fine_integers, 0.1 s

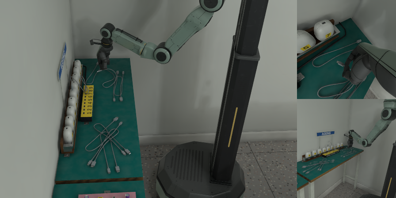R 667 -91 44, -18 38 -91, 47 -78 -42, 0, tips 22 47 129, 25 63 131, 8 54 76, -13 51 68. Base. Camera 143 1732 1114, 11 -82 -56, -99 -16 4
66734,-9061,4432,-26151,-7187,1001,0,2202,4654,12933,2503,6303,13122,839,5427,7644,-1346,5133,6840,0,0,0

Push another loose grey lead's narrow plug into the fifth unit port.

66590,-7834,4772,-24848,-10374,1181,0,2302,5305,12634,2594,5838,12885,840,5429,7633,-1344,5135,6785,-7,0,0
